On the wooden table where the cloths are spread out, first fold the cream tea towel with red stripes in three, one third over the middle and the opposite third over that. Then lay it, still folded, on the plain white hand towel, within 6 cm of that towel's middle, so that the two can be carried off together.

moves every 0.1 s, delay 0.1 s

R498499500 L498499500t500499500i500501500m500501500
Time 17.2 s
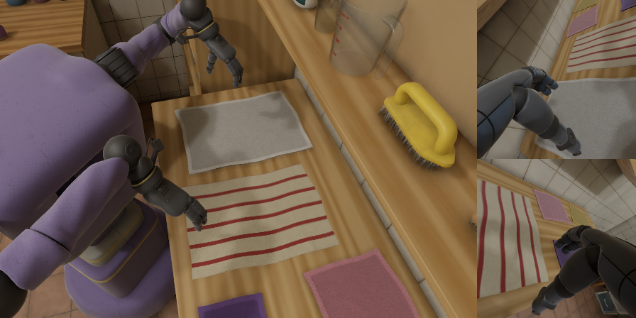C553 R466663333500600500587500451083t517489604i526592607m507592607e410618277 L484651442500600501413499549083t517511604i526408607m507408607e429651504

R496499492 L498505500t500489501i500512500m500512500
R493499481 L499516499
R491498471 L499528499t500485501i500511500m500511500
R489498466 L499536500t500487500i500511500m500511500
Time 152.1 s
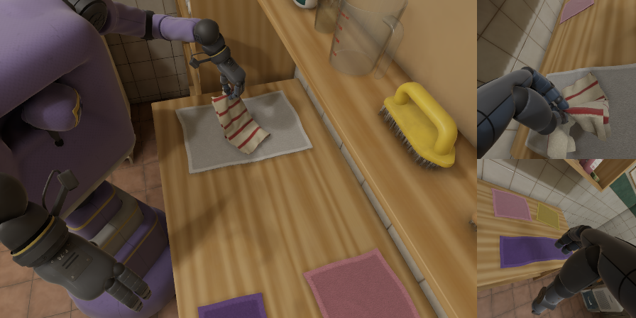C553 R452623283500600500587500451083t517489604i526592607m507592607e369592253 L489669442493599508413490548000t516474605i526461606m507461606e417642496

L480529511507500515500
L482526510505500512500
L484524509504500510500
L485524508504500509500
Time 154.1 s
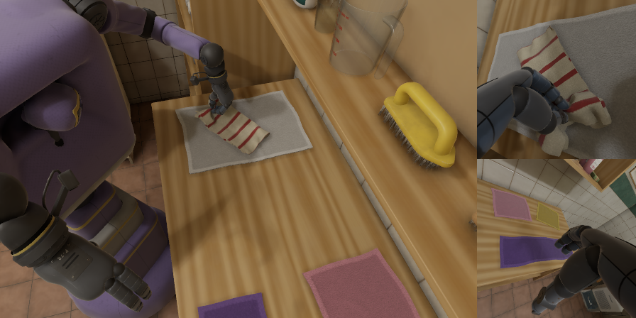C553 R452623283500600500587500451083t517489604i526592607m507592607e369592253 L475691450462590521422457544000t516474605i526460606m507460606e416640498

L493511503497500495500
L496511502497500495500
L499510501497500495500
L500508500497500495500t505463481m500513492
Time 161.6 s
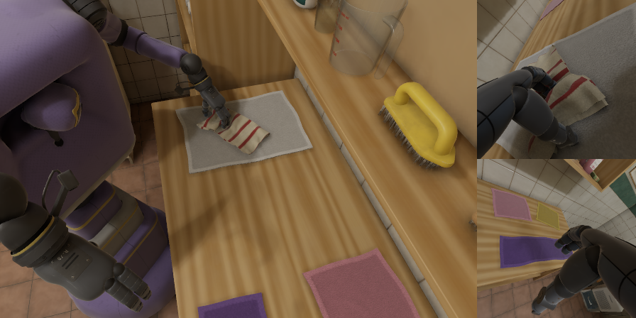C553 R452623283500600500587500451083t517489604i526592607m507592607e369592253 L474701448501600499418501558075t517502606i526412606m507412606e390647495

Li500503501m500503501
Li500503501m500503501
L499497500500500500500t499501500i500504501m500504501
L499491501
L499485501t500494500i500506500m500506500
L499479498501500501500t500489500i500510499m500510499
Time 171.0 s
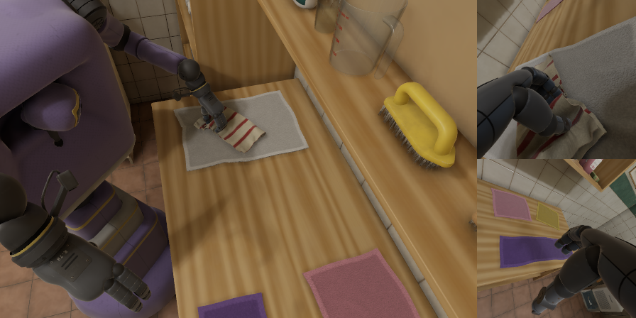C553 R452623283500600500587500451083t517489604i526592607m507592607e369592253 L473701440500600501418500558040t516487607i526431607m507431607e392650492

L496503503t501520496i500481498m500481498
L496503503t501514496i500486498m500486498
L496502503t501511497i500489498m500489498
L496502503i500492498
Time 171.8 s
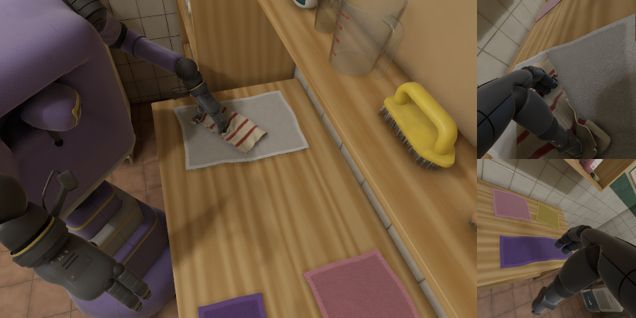C553 R452623283500600500587500451083t517489604i526592607m507592607e369592253 L471701442500600500418500558083t517509605i526409606m507409606e389648493

L495501504t501465501i500528498m500516500
L496503504t501481498i500517498m500507499
L496504503t501486494i500515497m500509499
L496503502t501489495i500519497m500516499
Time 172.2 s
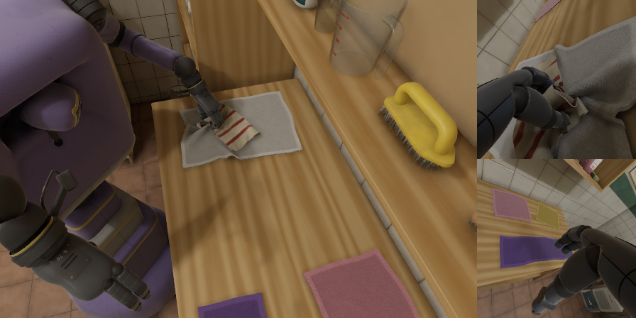C553 R452623283500600500587500451083t517489604i526592607m507592607e369592253 L469701443500600501418499558028t517476607i526433606m507433606e388647494

L496503502t501494497i500515498m500512499
L497502502t500501500i500508499m500506500
L497501503t500503501i500502500m500500501
L496499503t500511503i500494502m500492502
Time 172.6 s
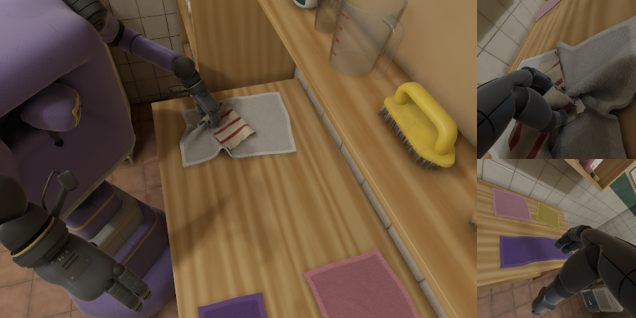C553 R452623283500600500587500451083t517489604i526592607m507592607e369592253 L469701443500600501418500558011t517471604i526445605m507445605e387647494

L496495502t500526503i500478503m500477503
L497488502t500534501i500468501m500471502
L498481502t500531497i500470498m500472499
L499476501t500518497i500483498
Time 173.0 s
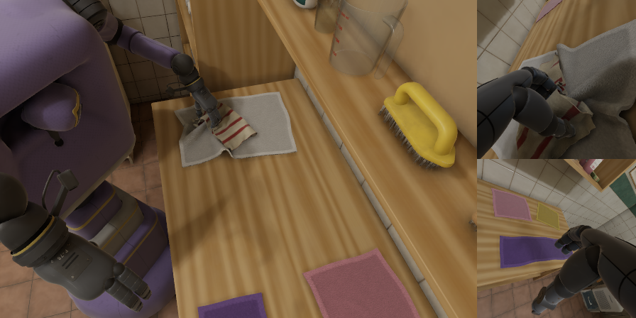C553 R452623283500600500587500451083t517489604i526592607m507592607e369592253 L467698444499600501418499558062t517498607i526421609m507421609e386646495

L499475500t500507498i500493498
L499478500i500499500m500499500
L499483500
L499490500
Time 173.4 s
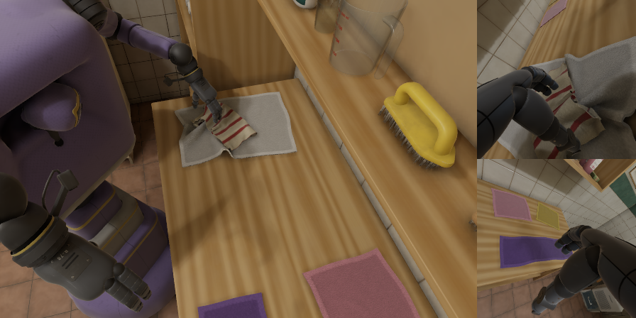C553 R452623283500600500587500451083t517489604i526592607m507592607e369592253 L467689444499600501419499558083t517509604i526410607m507410607e387643497

hold
hold
hold
L509490496500497501500t500490502i500511500m500511500
L520483492501493502500
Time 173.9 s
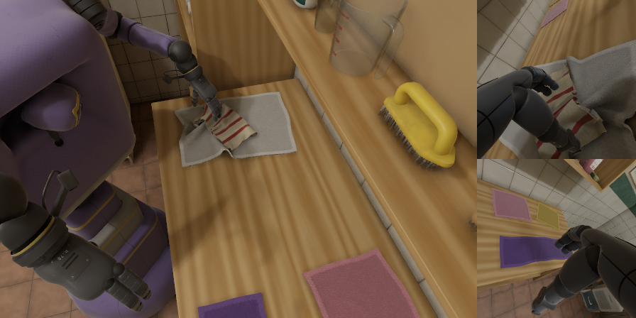C553 R452623283500600500587500451083t517489604i526592607m507592607e369592253 L467687444499600501418499558083t517509604i526410607m507410607e387642498

L533485486501490503500t500492501i500510500m500510500
L542493481501489503500t500496500i500504500m500504500
L548498479502488503500t500497500
L549501478502487503500t500496500i500503499m500501499
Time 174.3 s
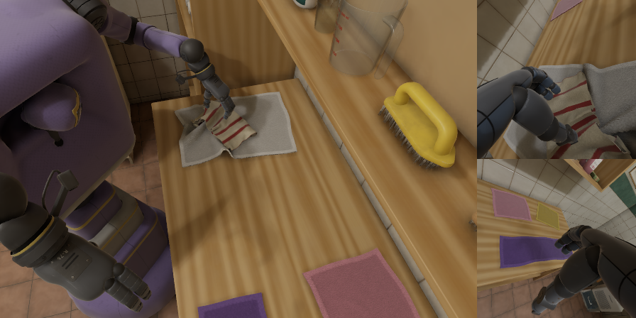C553 R452623283500600500587500451083t517489604i526592607m507592607e369592253 L480683439495600502412495547063t517500606i526421607m507421607e404647495

L549501478501487502500t500485500i500511498m500506499
L549501478501487502500t500494501i500504500m500502500
L548503478501488502500t500503499i500498500m500498500
L548506478501489502500
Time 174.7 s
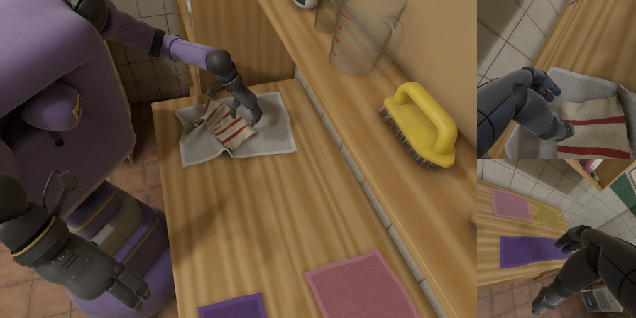C553 R452623283500600500587500451083t517489604i526592607m507592607e369592253 L502684431490599503405490528048t517490606i526427606m507427606e427651484

L545512479500491501500t500506499
L541517481500494501500
L530519486500496500500
L519518491
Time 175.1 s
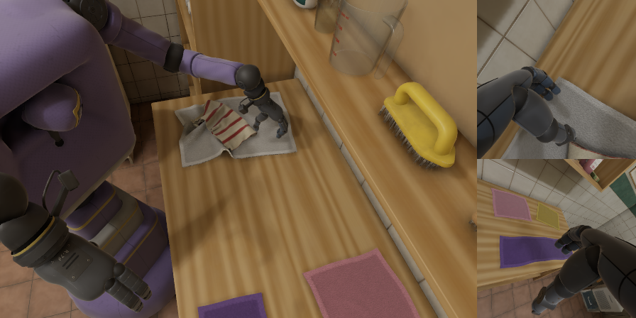C553 R453623283500600500587500451083t517489604i526592607m507592607e369592253 L522690423486599502402486515059t517497605i526423606m507423606e443653466

L508518496500499499500
L503516498
L500510499
hold
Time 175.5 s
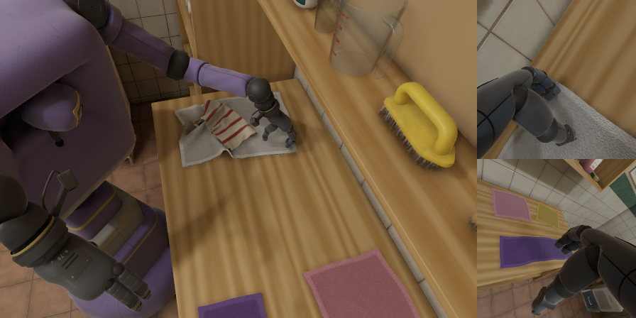C553 R452623283500600500587500451083t517489604i526592607m507592607e369592253 L528698420486599502402486512059t517497605i526423606m507423606e446654460

L498499501500500500500
hold
hold
L499499500
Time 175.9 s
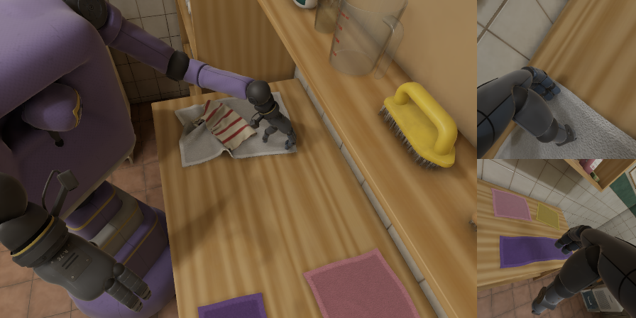C553 R452623283500600500587500451083t517489604i526592607m507592607e369592253 L528699420486599502402486512059t517497605i526423606m507423606e445654460

hold
L499500500
L499501500
L498501500
L499500500
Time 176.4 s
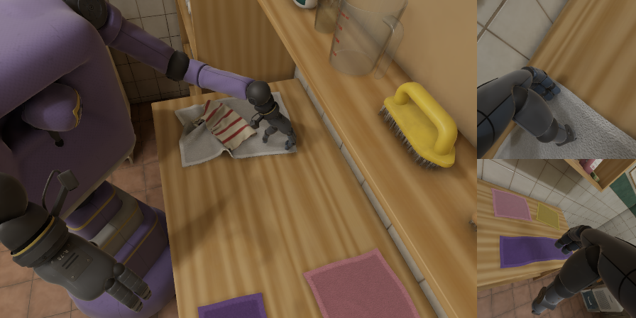C553 R452623283500600500587500451083t517489604i526592607m507592607e369592253 L528700420486599502402486512059t517497605i526423606m507423606e445655459

L502500501500499500500
L506501501500498500500
L509501501500497500500
L511501501500496500500
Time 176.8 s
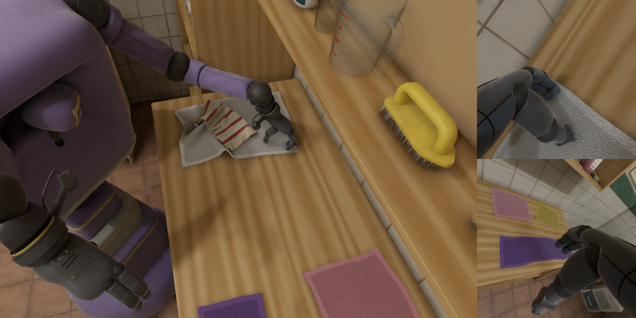C553 R452623283500600500587500451083t517489604i526592607m507592607e369592253 L529701420486599501402486511059t517497605i526423606m507423606e446654458

L513501501500495500500i500499500m500499500
L514501501500495500500
L514502501500495500500i500498500m500498500
L514502501500495500500i500497501m500497501
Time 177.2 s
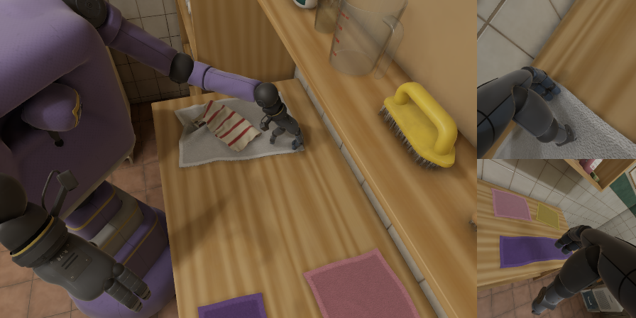C553 R452623283500600500587500451083t517489604i526592607m507592607e369592253 L535701421487599500401487505058t517498605i526424606m507424606e450653454

L512502501500496501500
L510502501500497501500i500496501m500496501
L507502502501497501500
L504502502
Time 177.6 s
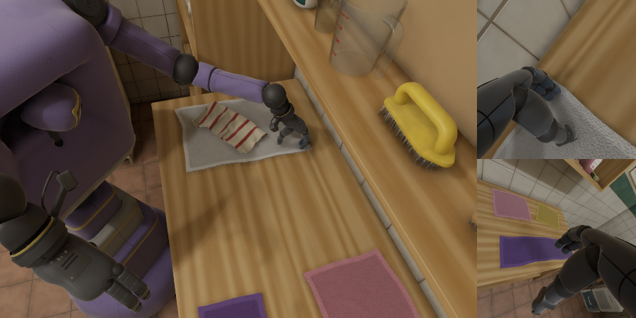C553 R452623283500600500587500451083t517489604i526592607m507592607e369592253 L541701421487599499401487499059t517498605i526423607m507423607e454650450

L501502501500499501500i500496500m500496500
hold
hold
hold
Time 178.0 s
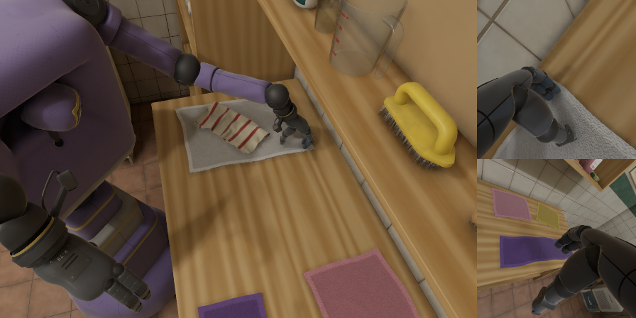C553 R452623283500600500587500451083t517489604i526592607m507592607e369592253 L542701421487599499401487497060t517498605i526422607m507422607e455649448

L498488500
L497477499500501500500
L491469490500505498500i500500499m500500499
L482467481500508497500i500502500m500502500
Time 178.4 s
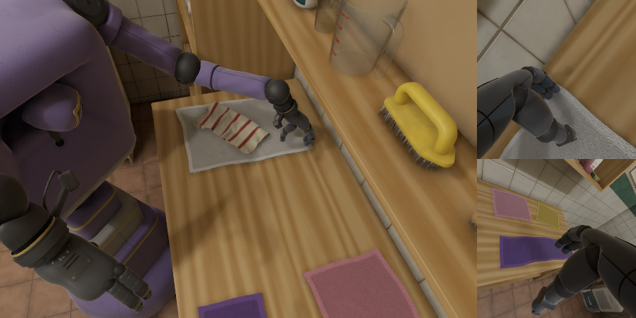C553 R453623283500600500587500451083t517489604i526592607m507592607e369592253 L542695421487599500401487498063t517498605i526419607m507419607e455649450

L477467473499511496500
L474470469499513495500i500502500m500502500
L474472468499514495500
L476474469499513495500
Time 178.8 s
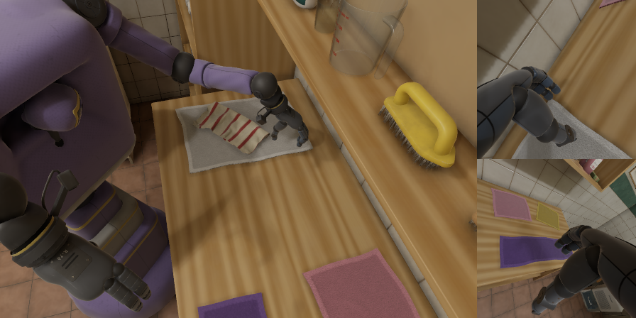C553 R452623283500600500587500451083t517489604i526592607m507592607e369592253 L532682408494600501401494515061t517498605i526422607m507422607e452651453

L480479475499511496500
L485484482499508497500
L492490491500504499500
hold
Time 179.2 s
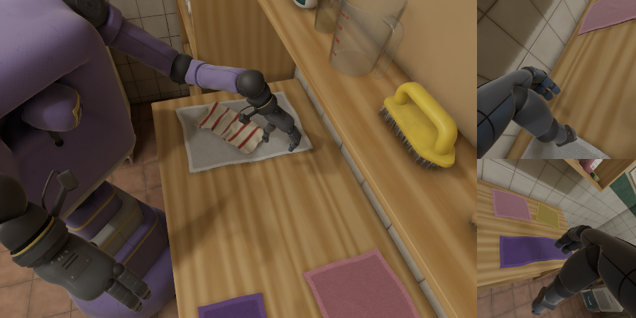C553 R452623283500600500587500451083t517489604i526592607m507592607e369592253 L526674399500600500404500529060t517498605i526422606m507422606e450653453

L499498500
hold
hold
hold
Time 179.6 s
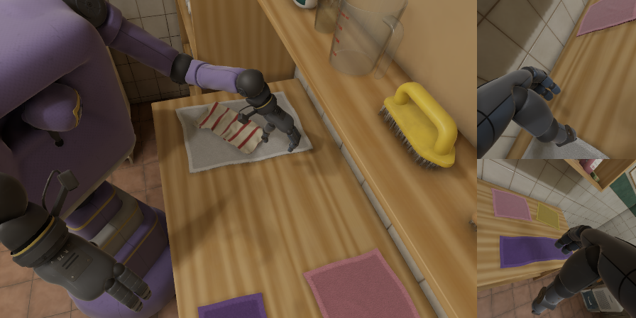C553 R452623283500600500587500451083t517489604i526592607m507592607e369592253 L525674398499600501404499530060t517498605i526422606m507422606e451653453

hold
hold
hold
hold
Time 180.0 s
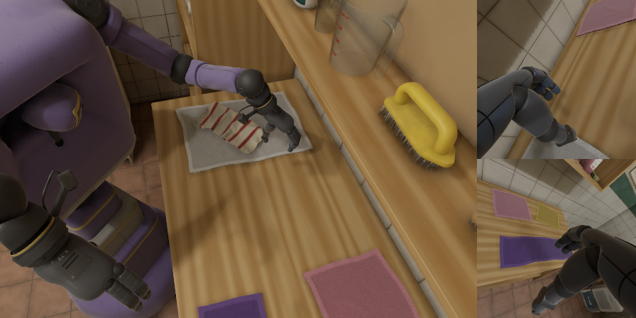C553 R452623283500600500587500451083t517489604i526592607m507592607e369592253 L525674398499600501404499530060t517498605i526422606m507422606e451653453

done
